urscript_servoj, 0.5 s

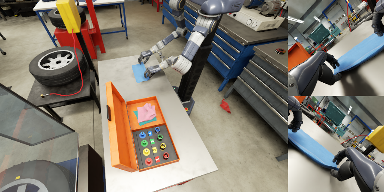R joints -21 -23 -4 102 -47 -26 52, 414 -101 30, 42 4 -91, 90 8 42, 23, tips 15 28 124, 24 66 126, 6 66 126, -10 40 64, -22 40 58. L joints 36 57 -145 101 -26 -81 124, 413 102 30, 42 -1 -91, -91 3 -42, 22, tips 15 -28 124, 24 -65 126, 6 -65 125, -10 -41 64, -22 -39 59. Torso joints 678. Base. Camera 660 937 817, -15 -62 -77, -97 25 -1
servoj([-0.3723, -0.3972, -0.0729, 1.7732, -0.8200, -0.4472, 0.9114]) # right
rq_move(195) # right
set_thumb([0.015, 0.028, 0.124]) # right
set_index([0.024, 0.066, 0.126]) # right
set_middle([0.006, 0.066, 0.126]) # right
set_ring([-0.010, 0.040, 0.064]) # right
set_little([-0.022, 0.040, 0.058]) # right
servoj([0.6308, 0.9896, -2.5308, 1.7684, -0.4521, -1.4214, 2.1713]) # left
rq_move(195) # left
set_thumb([0.015, -0.028, 0.124]) # left
set_index([0.024, -0.065, 0.126]) # left
set_middle([0.006, -0.065, 0.125]) # left
set_ring([-0.010, -0.041, 0.064]) # left
set_little([-0.022, -0.039, 0.059]) # left
set_torso([0.678])
set_base([0.000, 0.000, 0.0000])

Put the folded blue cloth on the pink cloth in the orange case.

servoj([-0.4542, -0.4240, -0.0382, 1.9122, -0.6219, -0.6137, 0.7403]) # right
rq_move(155) # right
set_thumb([0.015, 0.019, 0.124]) # right
set_index([0.024, 0.075, 0.126]) # right
set_middle([0.006, 0.075, 0.126]) # right
set_ring([-0.010, 0.040, 0.066]) # right
set_little([-0.022, 0.039, 0.060]) # right
servoj([0.6546, 1.0470, -2.5057, 1.9074, -0.3507, -1.4396, 2.1018]) # left
rq_move(154) # left
set_thumb([0.015, -0.019, 0.124]) # left
set_index([0.024, -0.075, 0.126]) # left
set_middle([0.006, -0.075, 0.125]) # left
set_ring([-0.010, -0.040, 0.066]) # left
set_little([-0.022, -0.040, 0.060]) # left
set_torso([0.680])
set_base([0.000, 0.000, -0.0002])
